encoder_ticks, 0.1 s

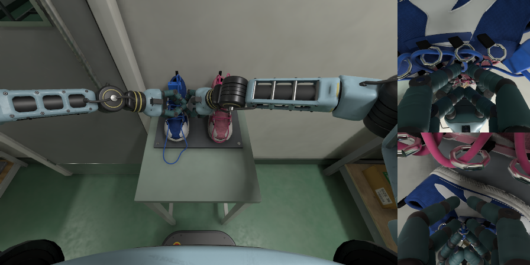R joints 90 31 -106 101 -122 35 76, 564 30 922, 48 53 -71, -82 -3 -58, 8, tips 19 -12 131, 19 12 132, -19 12 131, -19 -12 131. L joints 102 53 -123 109 -50 8 0, 545 66 947, 41 -75 -52, 79 1 61, 2, tips 19 9 131, 19 -10 132, -19 -5 131, -19 7 130. Torso joints 682. Base. Head 0 55. Camera 142 1 1371, 56 0 -83, 0 -100 0
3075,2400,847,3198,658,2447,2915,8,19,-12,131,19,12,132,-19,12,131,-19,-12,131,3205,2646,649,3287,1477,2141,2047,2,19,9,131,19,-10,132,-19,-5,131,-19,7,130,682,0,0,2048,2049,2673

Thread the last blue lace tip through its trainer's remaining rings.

3077,2400,846,3195,667,2442,2904,0,19,-7,131,19,6,131,-19,6,131,-19,-8,131,3205,2646,649,3287,1477,2141,2047,0,19,1,128,19,2,127,-19,4,126,-19,-1,127,682,0,0,2048,2049,2673
